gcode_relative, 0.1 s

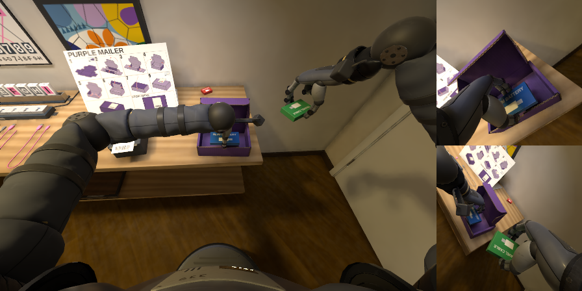R 501 -231 1056, 0 0 -100, 86 51 0, 46, tips 16 16 124, 24 77 125, 6 78 125, -10 42 56, -22 42 51. L 534 -22 888, 0 0 -100, -100 1 0, 50, tips 15 -15 125, 24 -80 125, 6 -80 125, -10 -43 56, -22 -42 51. Base. Head 0 52. Camera 126 0 1360, 61 0 -79, 0 -100 0

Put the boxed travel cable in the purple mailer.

T1 G91 G1 X0.0 Y0.0 Z0.0 A0.0 B0.0 C0.0 S31.3
T2 G91 G1 X10.6 Y-0.1 Z-5.5 A0.0 B0.0 C0.0 S34.7
